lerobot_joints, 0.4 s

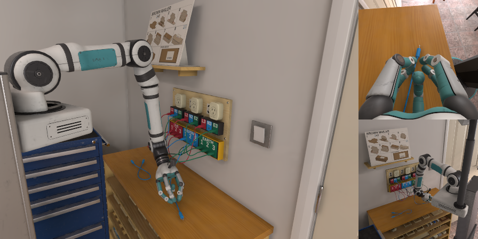R joints 12 74 98 114 -51 133, 410 -254 47, -36 -64 -67, -25 76 -60, 21, tips 0 -18 147, 17 -5 147, 9 14 146, 12 -17 93, -16 -5 146. Torso joints 942. Camera -250 -697 593, 81 53 -26, 55 -84 2
{"j1.pos": 11.9, "j2.pos": 73.7, "j3.pos": 97.6, "j4.pos": 114.5, "j5.pos": -50.8, "j6.pos": 133.2, "grip.pos": 13, "thumb_x.pos": 0.0, "thumb_y.pos": -18.1, "thumb_z.pos": 146.8, "index_x.pos": 17.4, "index_y.pos": -5.4, "index_z.pos": 146.8, "middle_x.pos": 9.3, "middle_y.pos": 13.5, "middle_z.pos": 146.3, "ring_x.pos": 12.4, "ring_y.pos": -16.8, "ring_z.pos": 93.4, "little_x.pos": -15.7, "little_y.pos": -4.9, "little_z.pos": 146.2, "t1.pos": 942.0}

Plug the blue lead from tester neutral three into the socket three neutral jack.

{"j1.pos": 13.6, "j2.pos": 75.2, "j3.pos": 96.6, "j4.pos": 112.2, "j5.pos": -51.4, "j6.pos": 134.1, "grip.pos": 13, "thumb_x.pos": 0.0, "thumb_y.pos": -18.0, "thumb_z.pos": 146.7, "index_x.pos": 17.4, "index_y.pos": -5.3, "index_z.pos": 146.7, "middle_x.pos": 9.3, "middle_y.pos": 13.4, "middle_z.pos": 146.3, "ring_x.pos": 12.5, "ring_y.pos": -16.8, "ring_z.pos": 93.4, "little_x.pos": -15.6, "little_y.pos": -5.0, "little_z.pos": 146.2, "t1.pos": 942.0}
